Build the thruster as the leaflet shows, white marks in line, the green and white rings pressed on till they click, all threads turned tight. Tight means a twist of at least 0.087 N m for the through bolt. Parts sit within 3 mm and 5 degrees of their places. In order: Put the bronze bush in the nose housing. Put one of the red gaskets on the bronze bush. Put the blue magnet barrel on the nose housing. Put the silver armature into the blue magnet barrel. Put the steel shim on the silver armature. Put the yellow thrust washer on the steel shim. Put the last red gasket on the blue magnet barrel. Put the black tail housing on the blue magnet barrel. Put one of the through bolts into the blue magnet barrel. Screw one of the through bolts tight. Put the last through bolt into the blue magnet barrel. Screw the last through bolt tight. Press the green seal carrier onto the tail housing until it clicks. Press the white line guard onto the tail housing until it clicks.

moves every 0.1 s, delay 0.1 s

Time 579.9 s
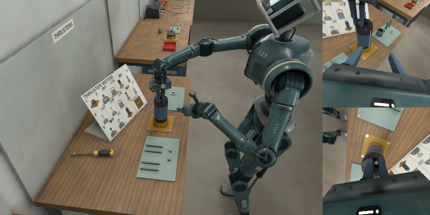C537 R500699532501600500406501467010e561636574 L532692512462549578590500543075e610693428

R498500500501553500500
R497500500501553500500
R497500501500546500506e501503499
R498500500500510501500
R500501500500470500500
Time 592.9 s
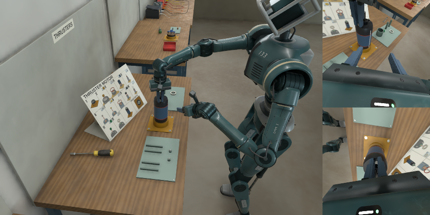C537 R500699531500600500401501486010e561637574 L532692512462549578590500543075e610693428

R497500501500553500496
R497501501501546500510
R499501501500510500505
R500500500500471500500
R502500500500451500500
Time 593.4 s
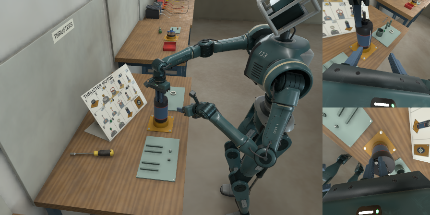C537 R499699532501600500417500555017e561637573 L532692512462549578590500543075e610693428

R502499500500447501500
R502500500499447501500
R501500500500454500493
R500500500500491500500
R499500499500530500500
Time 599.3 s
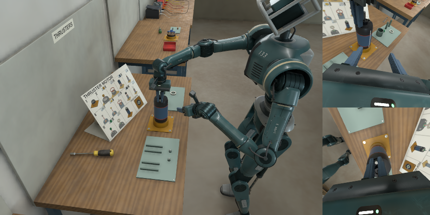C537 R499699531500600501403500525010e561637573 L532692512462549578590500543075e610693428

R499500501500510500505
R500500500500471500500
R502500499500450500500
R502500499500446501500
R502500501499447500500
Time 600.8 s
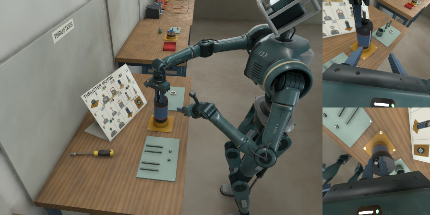C537 R499699532501600500416500555015e561637573 L532692512462549578590500543075e610693428

R502500500500448501500
R502500500500446501500
R502500500500450500500
R501500500500468500500
hold
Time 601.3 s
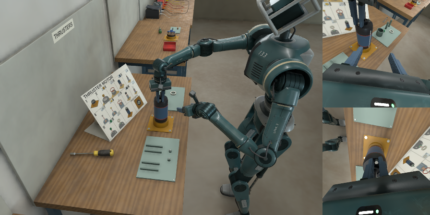C537 R500699532500600501406500466014e561636575 L532692512462549578590500543075e610693428

hold
hold
R500500500500497499500
R500500500500495500493
R500500500500496500500
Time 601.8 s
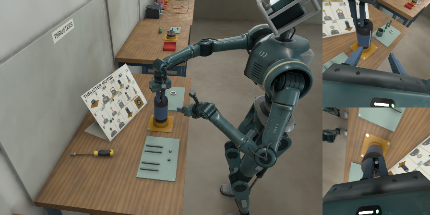C537 R500699532501600501411501455014e561636574 L532692512462549578590500543075e610693428

R500500500
hold
R500500500500502500497
R500500500500514500500
R499500500500528500500
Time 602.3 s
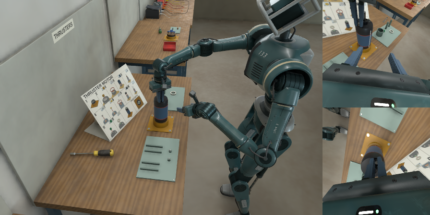C537 R500699532501600500412501453009e561636574 L532692512462549578590500543075e610693428

R499500500500535500500
R498500500500533500500
R499501500500521500500
R499501499500508500504
R499500499500502500500
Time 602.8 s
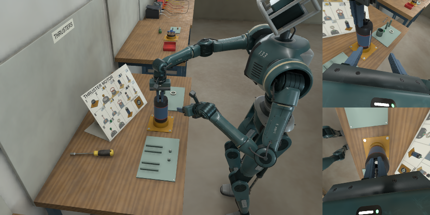C537 R500699532501600500400500501010e561636574 L532692512462549578590500543075e610693428

hold
hold
hold
R499500500500500500510
R499500499500500500505
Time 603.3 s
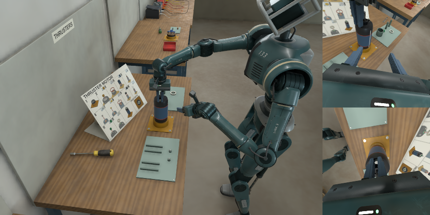C537 R499699532501600500400501503014e561636573 L532692512462549578590500543075e610693428

R500500500
hold
hold
hold
R500489500
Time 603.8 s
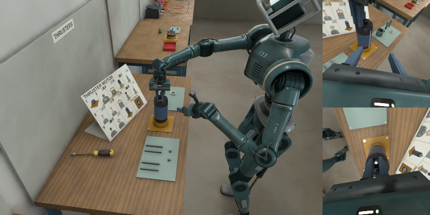C537 R499699531501600501400501503015e561636573 L532692512462549578590500543075e610693428

R500477500e500493505
R501467503
R501466510500502500504
R500477526500504500500
R500494542500506500504
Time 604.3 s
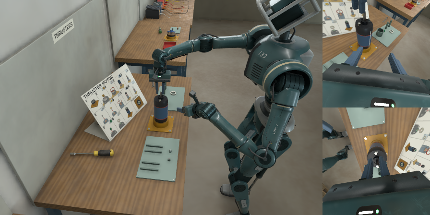C537 R499685534500600500400500505019e560631577 L532692512462549578590500543075e610693428

R500507549500507500500
R500516548500507500503
R501522546500507500500
R502524545500507500503
R502526544500508500500
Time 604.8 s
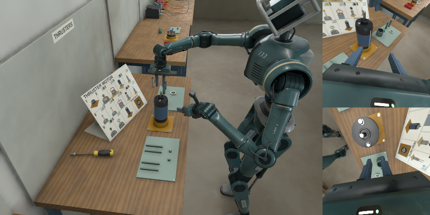C537 R500692560500600500401500517029e563634598 L532692512462549578590500543075e610693428

R502528542500508500500
R503531540500507500500
R504533540500507500504
R505534538500508500500
R505534536500509500500
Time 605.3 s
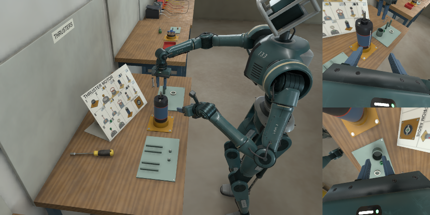C537 R502708582500600500405500531033e569641611 L532692512462549578590500543075e610693428

R505537535500509500500
R506538533500508500500
R508539531500508500500
R508538528501509500500
R507532522501508501500
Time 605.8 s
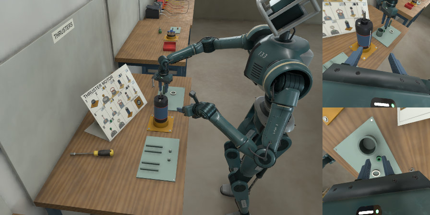C537 R505728600501600500411501546033e574650617 L532692512462549578590500543075e610693428

R505525516500506501500
R503513508
hold
R500500500
hold
hold
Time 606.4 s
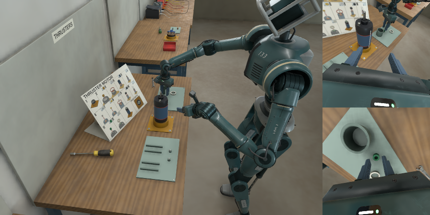C537 R507737606500600500414499552033e577655617 L532692512462549578590500543075e610693428

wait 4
R499499499
hold
hold
hold
R501508500500500499500
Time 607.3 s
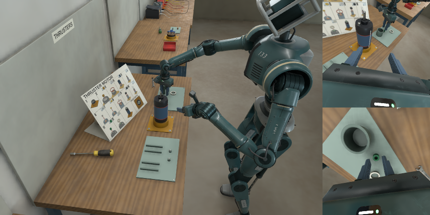C537 R507736605500600500414499552033e576655617 L532692512462549578590500543075e610693428

R502515500
R501517500
R500513501
R500507500
hold
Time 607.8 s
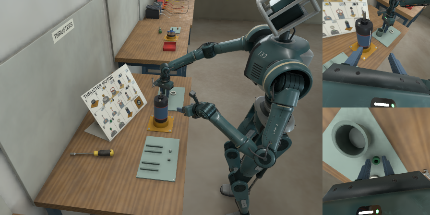C537 R507743606501600500414500552033e576658614 L532692512462549578590500543075e610693428

R500501500
R500500500500500500467
R500500500
hold
hold
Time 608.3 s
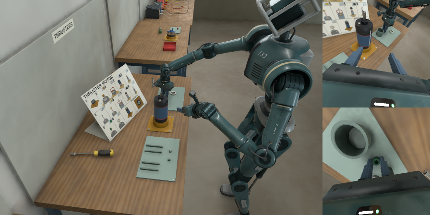C537 R507743606501600500414500552021e575658613 L532692512462549578590500543075e610693428

hold
hold
R500491500
R499481498
R497471494500498500500
R495465489500496500500
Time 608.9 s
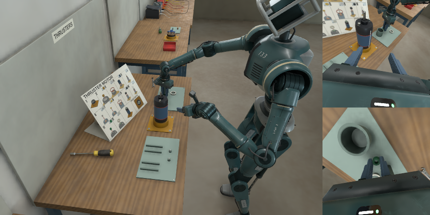C537 R507738605500600500414500551020e576656615 L532692512462549578590500543075e610693428

R493459483500495500500
R493455480500494500500
R493454475500494499500
R494456472500494499500
R494458468500493500500
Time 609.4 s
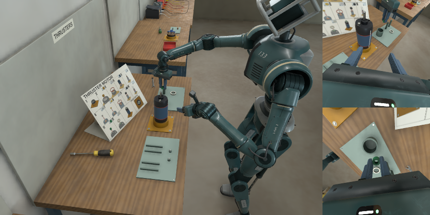C537 R503715594501600500409500542020e574646618 L532692512462549578590500543075e610693428

R495461467500493500500
R496463463500493500500
R497466461500493500500
R497468458500493500500
R497471456500493500500
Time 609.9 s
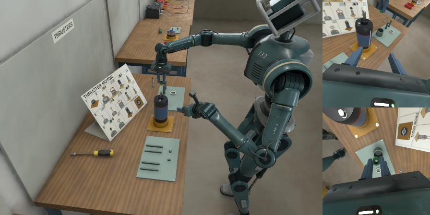C537 R501695575500600501405500530020e568637611 L532692512462549578590500543075e610693428

R498475454500493500500
R499478453500492500500
R500483452500492500500
R500489452499491500500
R500498460499490500500
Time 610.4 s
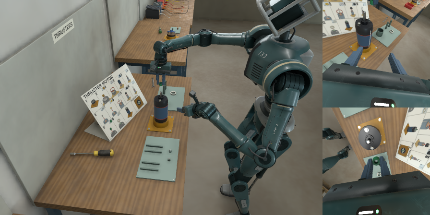C537 R500683550500600501401500516020e562631595 L532692512462549578590500543075e610693428

R500504472500491500500
R501505486
hold
R500501500
hold
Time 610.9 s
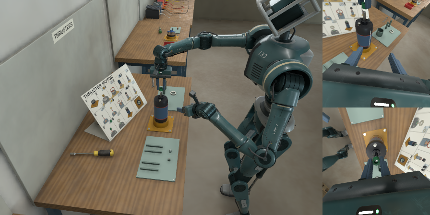C537 R500684540500600501400500507020e561630584 L532692512462549578590500543075e610693428

hold
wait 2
R500503499
R500507498
R500510499
R500510500
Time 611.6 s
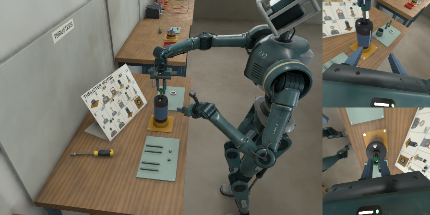C537 R500686539500600500400500507020e561631584 L532692512462549578590500543075e610693428

R500506500
R500503500
hold
hold
R500508500
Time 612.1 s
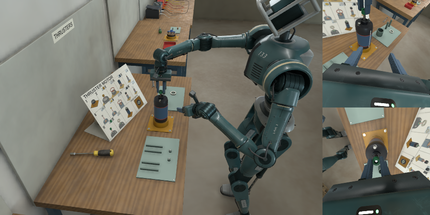C537 R500688539500600501400500507020e561633584 L532692512462549578590500543075e610693428

R499516500
R499517500
R500514500
R500512500
R500512500
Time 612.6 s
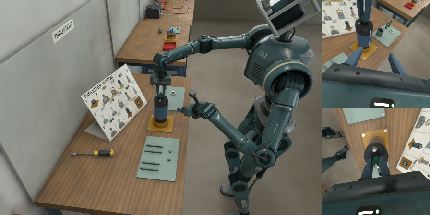C537 R500695539500600501400500507020e561636583 L532692512462549578590500543075e610693428

R499515500
R499519500
R499519500
hold
hold
